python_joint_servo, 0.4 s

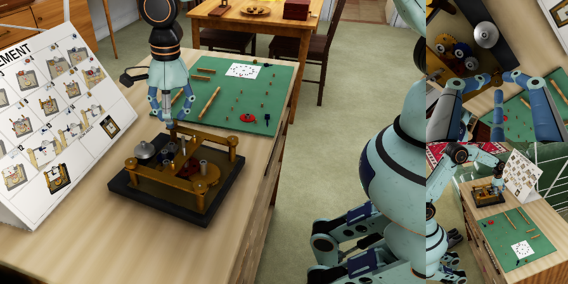R joints -13 31 88 0 52 86, 525 134 99, 1 3 -100, 30 -95 -3, 29, tips 0 -22 146, 21 7 145, -18 15 146. Torso joints 268. Base. Camera 238 686 500, 25 -75 -61, -95 -31 -1
arm.servo_j([-0.232, 0.545, 1.531, -0.005, 0.911, 1.503])
arm.gripper.move(0.029)
arm.move_thumb(0.000, -0.022, 0.146)
arm.move_index(0.021, 0.007, 0.145)
arm.move_middle(-0.018, 0.015, 0.146)
torso.move(0.268)
base.move(0.000, 0.000, 0.000)

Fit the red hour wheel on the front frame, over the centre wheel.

arm.servo_j([-0.146, 0.414, 1.745, 0.001, 0.829, 1.522])
arm.gripper.move(0.033)
arm.move_thumb(0.000, -0.025, 0.147)
arm.move_index(0.021, 0.012, 0.146)
arm.move_middle(-0.021, 0.013, 0.147)
